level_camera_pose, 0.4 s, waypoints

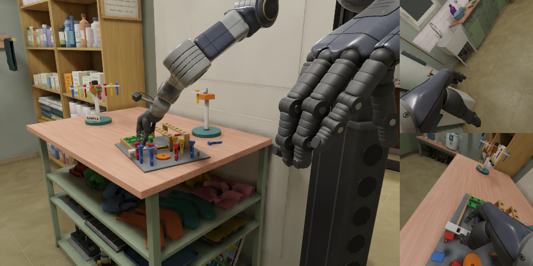R -224 345 1063, -22 97 -14, -54 0 84, 18, tips 15 24 124, 15 70 126, 7 44 74, -10 40 66, -22 39 60. L 135 86 266, 0 100 0, 96 0 27, 96, tips 15 12 123, 21 -106 124, 4 -106 125, -13 -107 122, -28 -104 102. Base. Camera 1215, 0 28 96, 100 0 0
R444586516478597486446500584018t500500500i500500500m500500500r500500500l500500500 L534522316500600500596500527096t500500500i500500500m500500500r500500500l500500500 B500500500

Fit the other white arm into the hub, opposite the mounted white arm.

R444593515478597486446500584017 L534522317500600500596500527096
